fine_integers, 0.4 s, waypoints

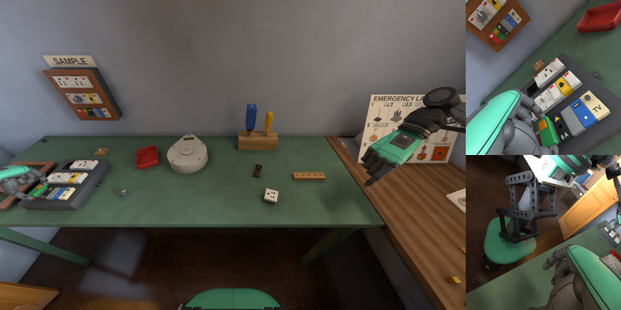R 416 -420 174, -2 -2 -100, -51 86 -1, 43, tips 15 7 125, 15 87 125, 7 44 74, -10 40 66, -22 39 59. L 441 689 71, 0 4 -100, -100 2 0, 26, tips 15 -17 124, 16 -71 125, 7 -45 63, -10 -43 56, -22 -42 51. Base. Head 0 38. Camera 133 0 537, 72 0 -70, 0 -100 0
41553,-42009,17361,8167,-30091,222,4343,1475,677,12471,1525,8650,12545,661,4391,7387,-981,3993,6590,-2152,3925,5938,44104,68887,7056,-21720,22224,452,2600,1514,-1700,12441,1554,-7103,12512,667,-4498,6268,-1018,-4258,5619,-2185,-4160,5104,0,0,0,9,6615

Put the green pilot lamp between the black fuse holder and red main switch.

41555,-42009,17362,8165,-30091,222,4330,1517,674,12471,1526,8664,12545,662,4372,7345,-989,4078,6532,-2131,3927,5944,44008,68896,6700,-21730,22215,447,1075,1649,-3917,12017,1814,-5026,11958,667,-4501,6260,-1052,-4208,5578,-2145,-4159,5100,12,26,1,2,6608
